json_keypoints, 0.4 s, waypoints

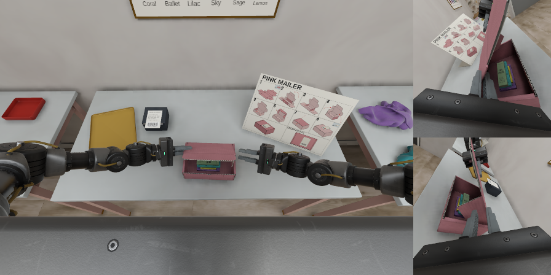R 441 -146 158, 36 89 -30, 69 -4 72, 19. L 467 75 148, 25 -92 -30, -69 4 -72, 6. Base. Head 0 59. Camera 118 -1 829, 52 0 -86, 0 -100 0
{"right": {"points": [398.1, -252.3, 193.3, 427.5, -145.3, 143.6, 454.6, -146.8, 171.7]}, "left": {"points": [437.2, 185.6, 183.7, 458.6, 75.6, 138.7, 476.3, 74.5, 157.1]}, "base": [0.0, 0.0, 0.000], "head": [-0.001, 1.029]}

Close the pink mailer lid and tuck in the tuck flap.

{"right": {"points": [380.7, -219.4, 265.7, 411.9, -114.4, 215.5, 428.6, -115.9, 226.9]}, "left": {"points": [437.2, 185.7, 182.6, 460.3, 75.3, 140.5, 474.5, 74.6, 155.3]}, "base": [0.1, 0.0, 0.000]}
